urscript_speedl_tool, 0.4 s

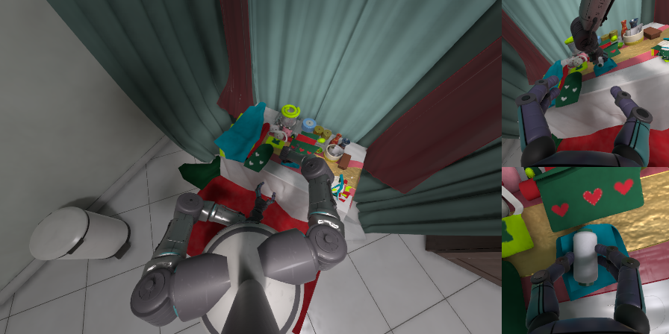R 226 783 486, 36 82 45, 78 0 -63, 21, tips 0 -17 96, 8 15 96, -8 17 97. L 71 656 245, 41 19 89, 76 47 -45, 57, tips 0 34 96, 8 -34 96, -8 -34 97. Camera 822, 0 88 47, 100 0 0

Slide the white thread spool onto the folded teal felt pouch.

speedl(in_tool([-0.026, -0.023, 0.014, 0.13, 0.00, -0.19]), a=5) # right
rq_move(236) # right
set_thumb([0.000, 0.000, 0.000]) # right
set_index([0.000, 0.000, 0.000]) # right
set_middle([0.000, 0.000, 0.000]) # right
speedl(in_tool([0.000, 0.000, 0.000, 0.00, 0.00, 0.00]), a=5) # left
rq_move(82) # left
set_thumb([0.000, 0.000, 0.000]) # left
set_index([0.000, 0.000, 0.000]) # left
set_middle([0.000, 0.000, 0.000]) # left
